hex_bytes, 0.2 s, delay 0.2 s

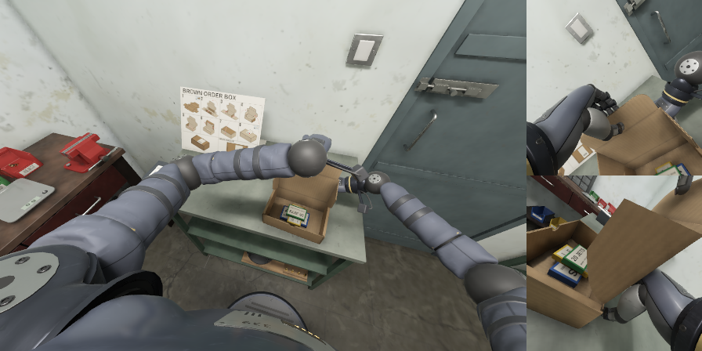R 202 589 387, -30 95 13, -87 -33 37, 59, tips 15 10 124, 21 84 125, 4 84 125, -12 84 122, -28 87 109. L 165 386 380, 12 95 30, -42 32 -85, 22, tips 15 -28 125, 21 -66 126, 4 -65 126, -12 -67 121, -27 -72 109. Base. Head 15 50. Camera 1474, 0 77 64, 100 0 0

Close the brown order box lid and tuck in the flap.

8018028078008008006168008008008008008008008008008008008008008008008008028058CF7EC805F298017CA80080082A8018008308018008218007FF822800800800800800800
